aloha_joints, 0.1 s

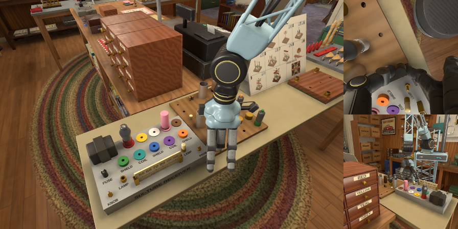R joints 37 33 21 130 -32 21 -113, 522 -161 73, 1 -1 -100, -56 83 -1, 19, tips 0 -22 175, 30 102 174, 0 20 177, -30 103 172. Torso joints 506. Camera 398 239 560, 44 -59 -68, -82 -58 -3
[0.650, 0.573, 0.365, 2.268, -0.564, 0.375, -1.977, 0.13, 0.000, -0.022, 0.175, 0.030, 0.102, 0.174, 0.000, 0.020, 0.177, -0.030, 0.103, 0.172, 0.506]

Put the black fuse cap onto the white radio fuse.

[0.646, 0.521, 0.439, 2.233, -0.478, 0.472, -1.950, 0.03, 0.000, -0.009, 0.170, 0.030, 0.108, 0.171, 0.000, -0.001, 0.168, -0.030, 0.098, 0.176, 0.506]
